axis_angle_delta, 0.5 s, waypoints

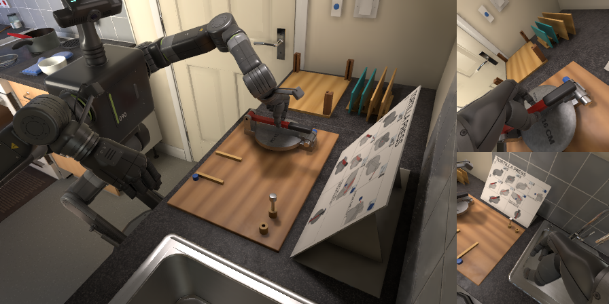R 412 -346 215, 0 26 -96, 100 0 0, 16, tips 15 25 124, 15 68 125, 6 44 74, -10 41 66, -21 39 60. L 568 129 82, 0 1 -100, -14 -99 -1, 4, tips 15 -34 124, 15 -61 125, 7 -45 62, -10 -43 55, -22 -42 51. Base. Camera 784 -688 657, -35 69 -63, 92 38 -9

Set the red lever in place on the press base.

right position: 0.0 0.0 0.0; gripper: 1.6; thumb: 0.0 -0.1 0.0; index: 0.0 -0.1 0.0; middle: 0.0 0.0 0.1; ring: 0.0 0.0 0.0; little: 0.0 0.0 0.0
left position: 0.0 0.0 -0.2; gripper: 0.8; thumb: 0.0 0.4 0.0; index: 0.0 -0.3 0.0; middle: 0.0 0.1 0.1; ring: 0.0 0.1 0.0; little: 0.1 0.1 0.1
base: 0.0 0.0 0.0
